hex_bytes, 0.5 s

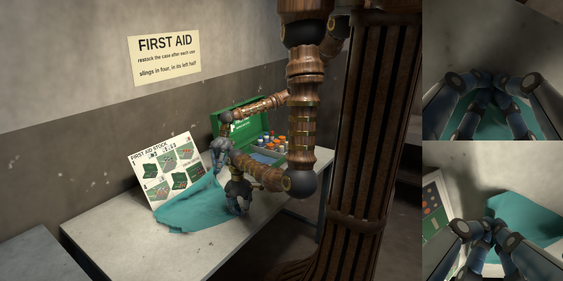R -3 770 1393, -23 93 -28, 15 -25 -96, 2, tips 0 -9 180, 8 3 183, -2 12 184, -11 -2 184. L 97 859 1126, 5 100 -2, 43 -4 -90, 9, tips 0 15 180, 17 1 181, 0 -14 179, -16 1 179. Base. Camera 1678, -2 40 92, 100 5 0

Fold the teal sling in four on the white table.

8017FC800800800800FFF8008008008008008008008008008008008007E87F27FA800800800FFF8007837B877A80079D80789D7A18837FD7AB800800800
